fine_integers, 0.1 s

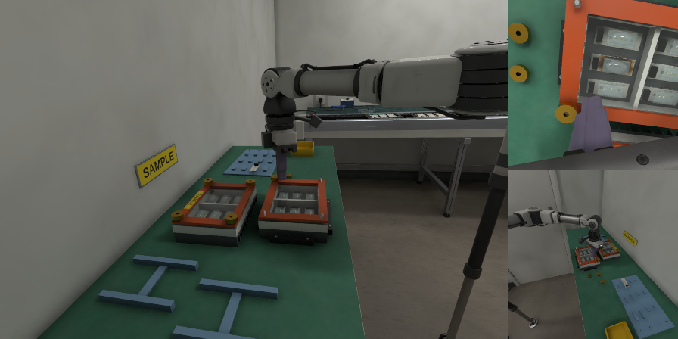R 800 -56 83, 0 1 -100, -14 99 1, 0. Base. Camera 868 574 346, 0 -93 -36, -100 2 -6
79960,-5617,8293,-2269,31318,136,0,0,0,0

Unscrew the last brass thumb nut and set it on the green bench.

79888,-5403,6693,2930,31249,130,2,-13,-6,-3
